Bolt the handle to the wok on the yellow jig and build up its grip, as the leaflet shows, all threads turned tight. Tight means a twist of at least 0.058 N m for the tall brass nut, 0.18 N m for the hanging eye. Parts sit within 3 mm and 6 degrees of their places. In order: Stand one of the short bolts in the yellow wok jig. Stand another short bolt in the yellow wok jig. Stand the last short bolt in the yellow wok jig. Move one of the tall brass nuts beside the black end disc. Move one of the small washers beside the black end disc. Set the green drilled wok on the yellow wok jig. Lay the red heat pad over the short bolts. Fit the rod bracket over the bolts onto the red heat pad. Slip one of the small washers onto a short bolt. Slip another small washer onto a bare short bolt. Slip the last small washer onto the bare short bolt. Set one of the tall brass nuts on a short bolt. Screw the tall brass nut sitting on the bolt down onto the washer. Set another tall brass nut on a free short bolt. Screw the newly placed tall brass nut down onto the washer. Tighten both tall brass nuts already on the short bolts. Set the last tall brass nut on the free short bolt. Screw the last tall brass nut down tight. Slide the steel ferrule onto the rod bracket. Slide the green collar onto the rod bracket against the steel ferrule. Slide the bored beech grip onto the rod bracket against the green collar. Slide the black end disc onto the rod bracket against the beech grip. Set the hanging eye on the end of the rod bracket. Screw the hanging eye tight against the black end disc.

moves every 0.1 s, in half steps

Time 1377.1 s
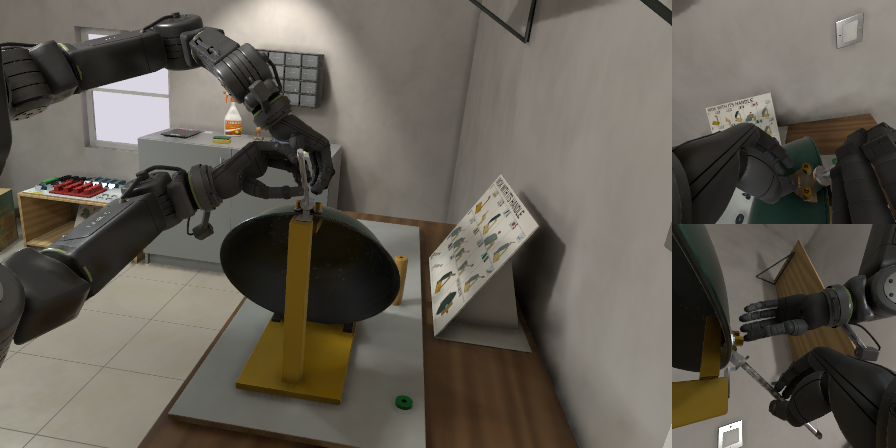C519 R489548423595512472528430566011t513528604i517551606m503551606r490551602l477553592e420564347 L492555443512594467406500465009t513471604i518450605m504449605r489448602l477446592e422505512

hold
hold
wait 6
L497500499502498499500
L496502501
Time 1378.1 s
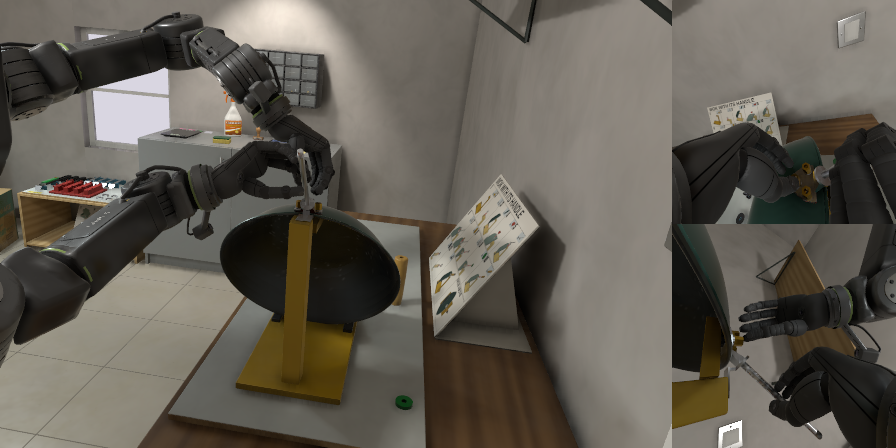C519 R489548423595512472528430566011t513528604i517551606m503551606r490551602l477553592e420564347 L492555443513594468407500464011t512473605i518449605m504449605r489448602l477446592e422505512

L494506499e502496496
L496508498500498500500
L498510497
L498512497
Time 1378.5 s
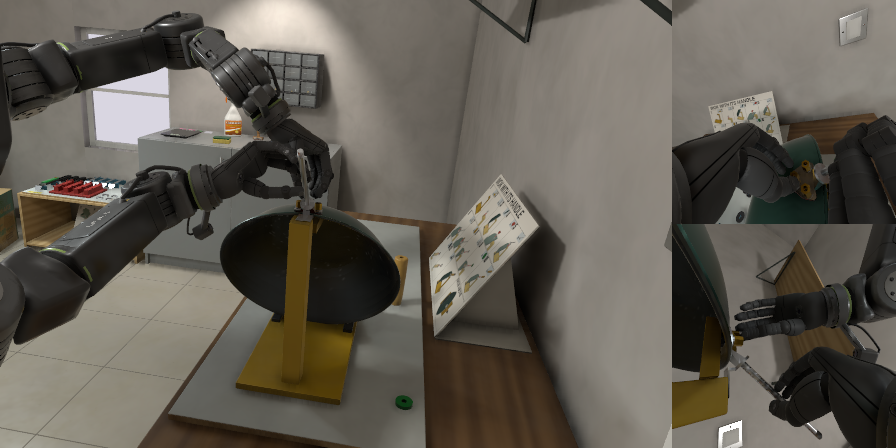C519 R489548423595512472528430566011t513528604i517551606m503551606r490551602l477553592e420564347 L492556444513594468407500463011t512473605i518449605m504449605r489448602l477446592e422505511

L496512498
L496510498
L497506499
L497504499
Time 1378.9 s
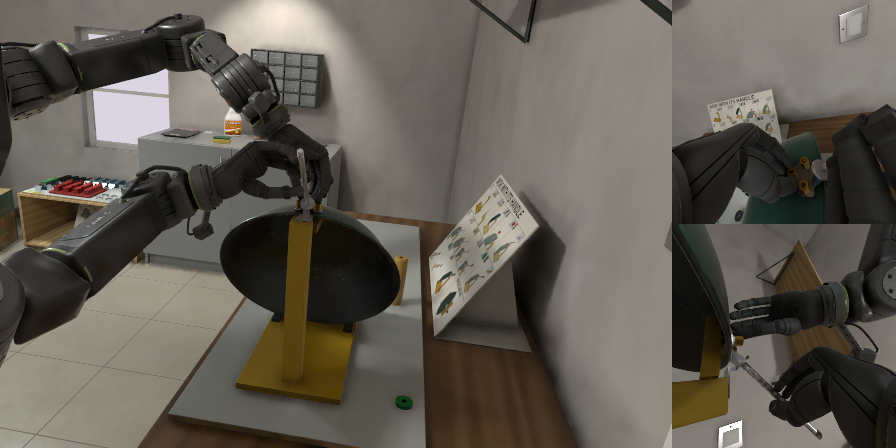C519 R489548423595512472528430566011t513528604i517551606m503551606r490551602l477553592e420564347 L492559444513594468407500463011t512473605i518449605m504449605r489448602l477446592e422506511

hold
hold
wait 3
Lt500494500i500504500m500505500r500506500l500505500
L497500495
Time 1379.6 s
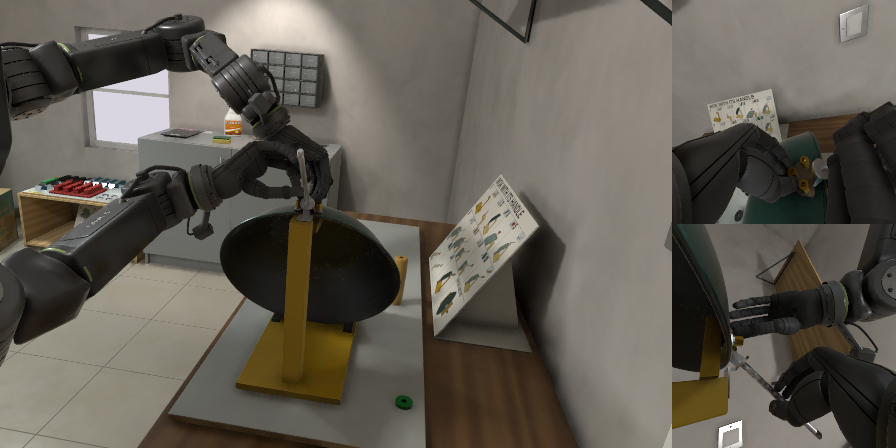C519 R489548423595512472528430566011t513528604i517551606m503551606r490551602l477553592e420564347 L492559444513594468407500463010t512472605i518450605m504450605r489449603l477447592e422506512

Lt500494500i500504500m500505500r500506500l500505500
Lt500500499i500500499m500505500r500506499l500505500
Li500500499m500505500l500505500
Lt501492498i500504499m500500499
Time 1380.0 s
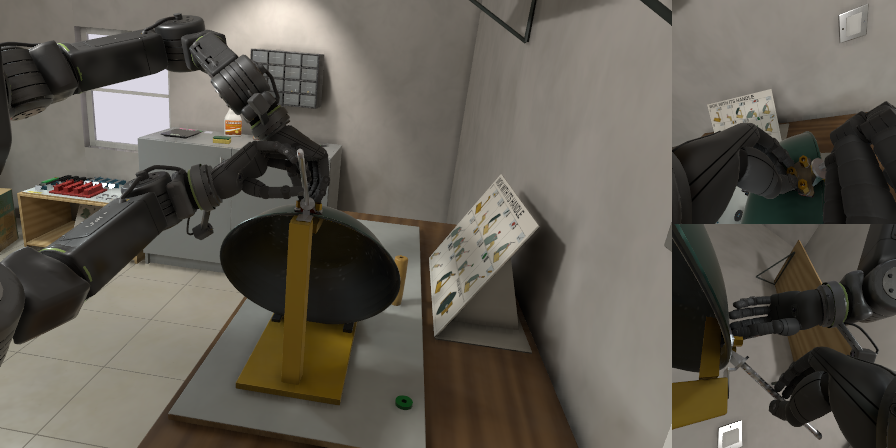C519 R489548423595512472528430566011t513528604i517551606m503551606r490551602l477553592e420564347 L492559443513594468407500463006t512471605i518450605m504456605r489457602l476454592e423506511

Lt502486497i500507499m500500499
Lt502483495i499509498m500501499
Lm500502499l500501500
hold
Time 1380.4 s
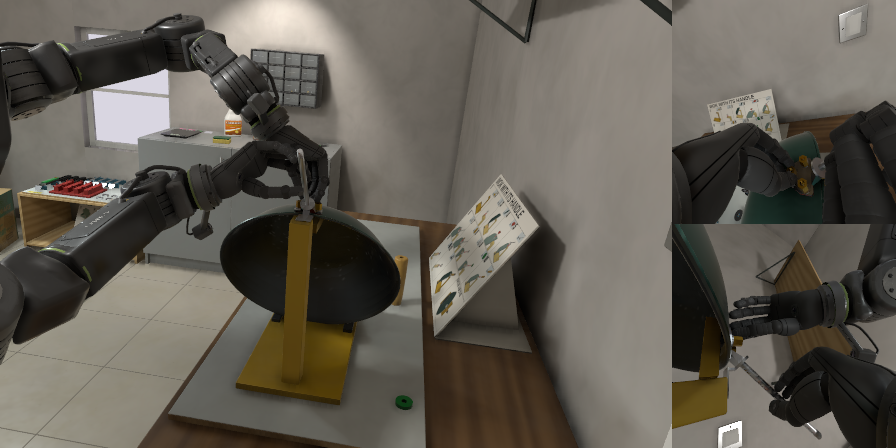C519 R489548423595512472528430566011t513528604i517551606m503551606r490551602l477553592e420564347 L492559443513594468407500463003t512468605i518450606m504455605r489458602l476456592e423506511

Li500510496
hold
L499498498500508500500t502482493i499511496m500504498
L500498500500524500500t502481493i499512496
L500498500500528500500t502481492m500502499
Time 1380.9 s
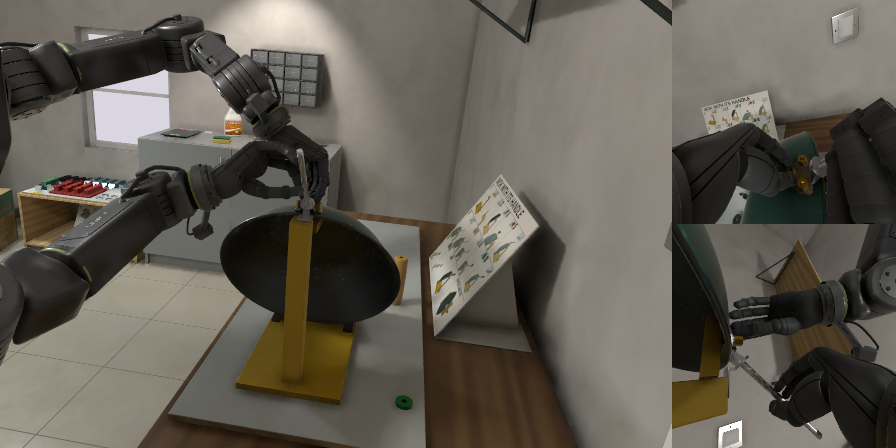C519 R489548423595512472528430566011t513528604i517551606m503551606r490551602l477553592e420564347 L492559443510594467405500470000t512467605i518450606m503458603r489458602l476456592e422506512

L501498502500522500500i499513495
hold
Lt503483493
hold
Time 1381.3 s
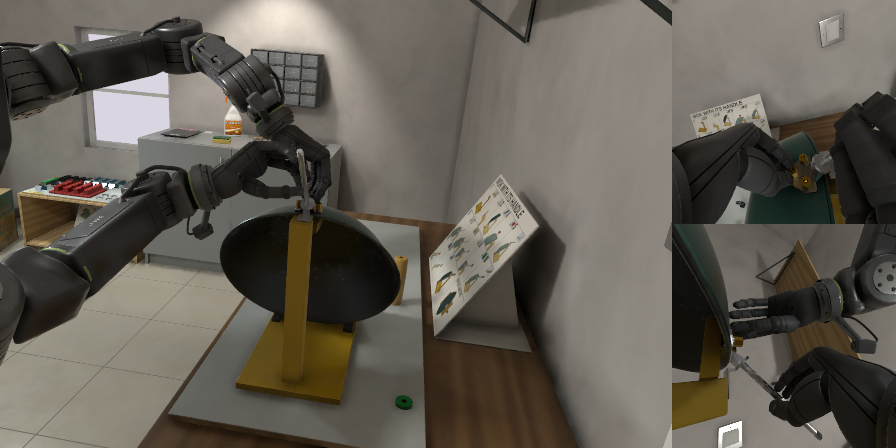C519 R489548423595512472528430566011t513528604i517551606m503551606r490551602l477553592e420564347 L492559444508594467403500476000t509464603i517452605m503457604r489458602l476456592e421507514

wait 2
Lt505489496i500509496
Lt502496499i500503499m500501500
Lt500501500i500499500m500499500r500499500l500499500
Lt500501500i500499500r500498500l500498500
L498500497t500502500i500498500m500497500r500497500l500497500
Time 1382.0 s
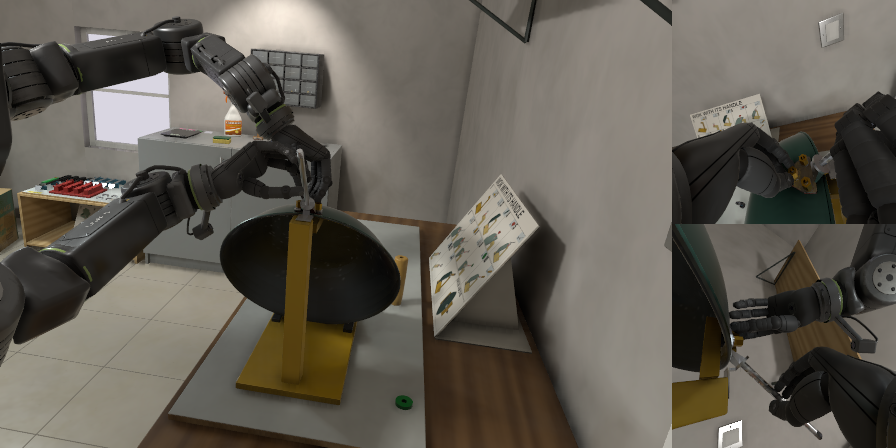C519 R489548423595512472528430566011t513528604i517551606m503551606r490551602l477553592e420564347 L492559444508594467403500476001t508466604i517450606m503456604r489457602l476455592e421507514

Lt501502500i500498500m500497500r500497500l500497500
Lt501503500i500497500m500496500r500496500l500496500
L498498497t502503500i500498500
Lt502503500i499500500
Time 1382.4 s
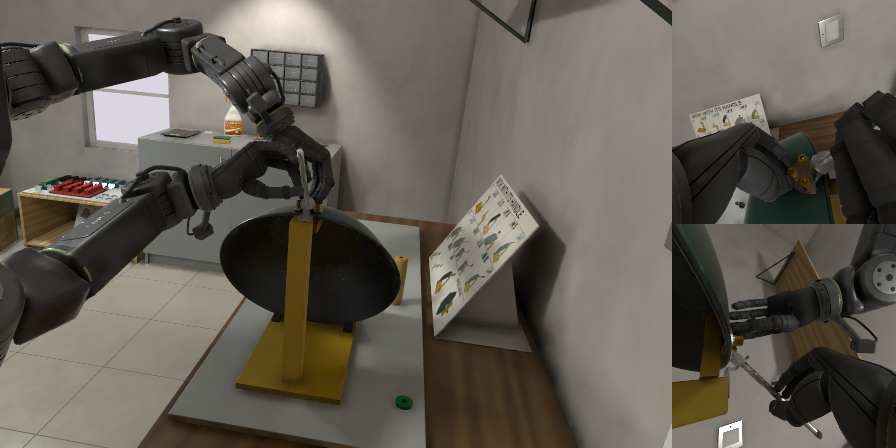C519 R489548423595512472528430566011t513528604i517551606m503551606r490551602l477553592e420564347 L492559444508594467403500476006t509469604i517448606m503452604r489453602l476452592e421508514

Li500501500
L496498498i500501500
hold
Lt500499500
hold
Lt501500501m500498501r500496500l500495500
hold
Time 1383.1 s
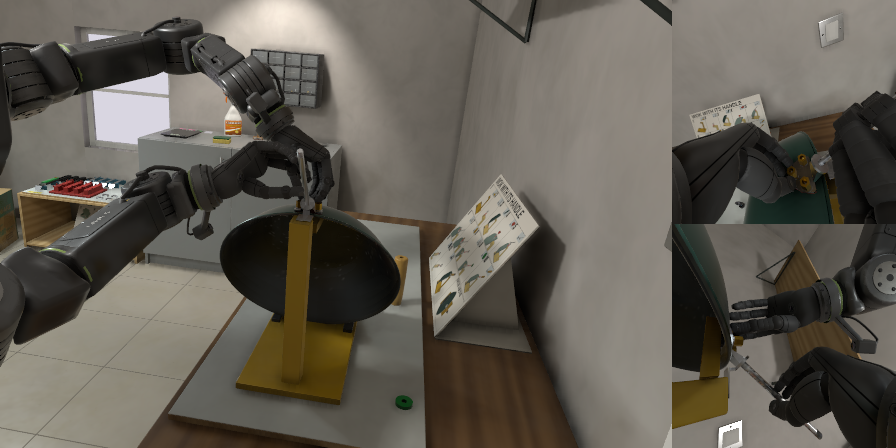C519 R489548423595512472528430566011t513528604i517551606m503551606r490551602l477553592e420564347 L492559444508594466403500476008t510471604i517449606m503451604r489452602l476450592e421508514

Lt501501500
hold
L498498497500494500500
L498498497500484500500
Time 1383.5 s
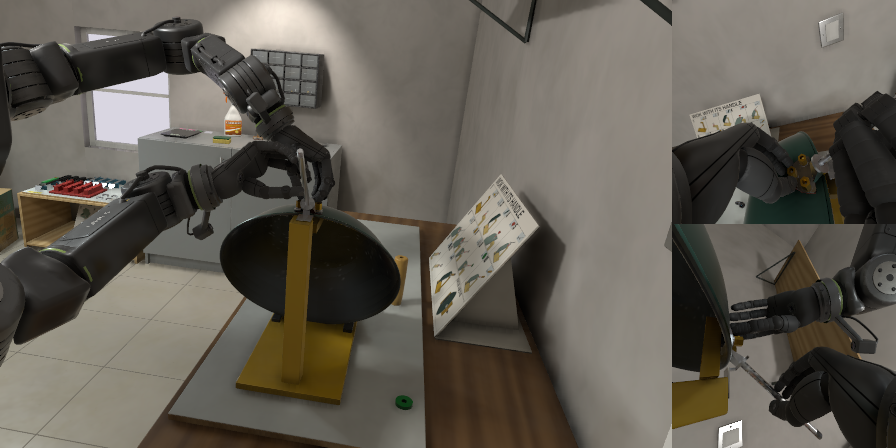C519 R489548423595512472528430566011t513528604i517551606m503551606r490551602l477553592e420564347 L492559444508594467403500476010t511472604i517449606m503450605r489449602l476446592e421507514

L495498496502476499500t501501500m500499500
L495498496502470499500e514486481
L495498496500468500500
L497498495500468500500i501500500
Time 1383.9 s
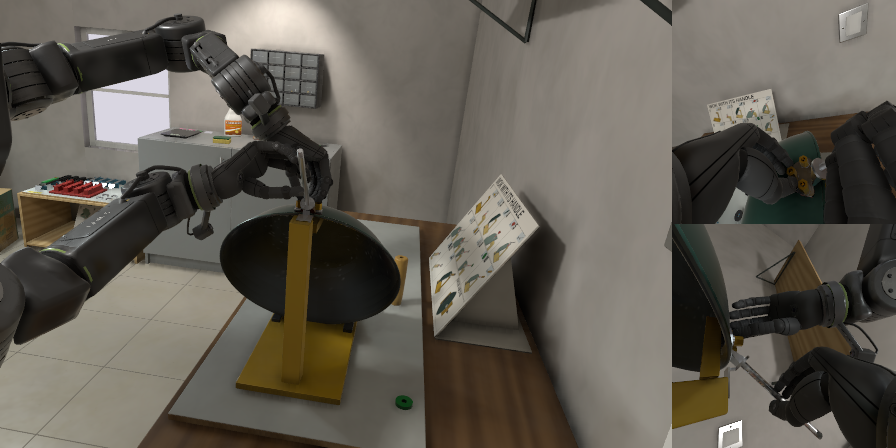C519 R489548423595512472528430566011t513528604i517551606m503551606r490551602l477553592e420564347 L492559443514594468408500461011t512472604i517449606m503449605r489449602l476446592e423506511

L497498495500474500500t501500501
hold
hold
hold
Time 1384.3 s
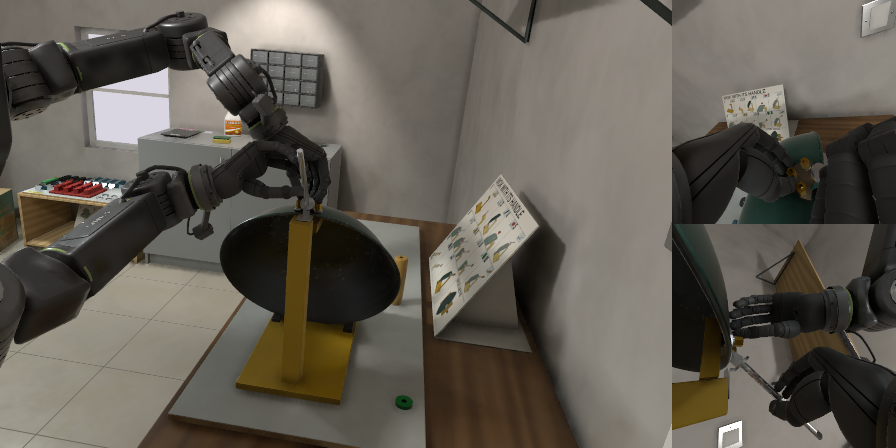C519 R489548423595512472528430566011t513528604i517551606m503551606r490551602l477553592e420564347 L492559443517594470413500451010t511472604i518449606m503449605r489449602l476446592e425505509

Lt503501500
Lt503502500
Lt504502500
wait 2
Lt502496501i500506500m500504501r500504500l501505500
L496498498
Lt502496500i500506499m500505500r500504500l501505500
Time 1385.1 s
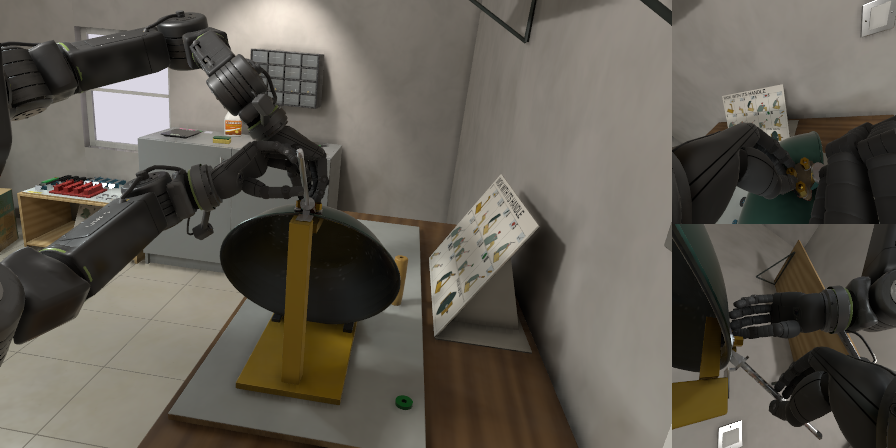C519 R489548423595512472528430566011t513528604i517551606m503551606r490551602l477553592e420564347 L492559443517594470413500450006t511470605i518451606m503452606r489452602l477450592e425505509

Lt502501499i500502499m500506499r501504500l500505500
Lt501495499i499504499m500501500r500507500l500507500
Lt501492497i499505498m500501499
Lt502487496i499507498m500501499
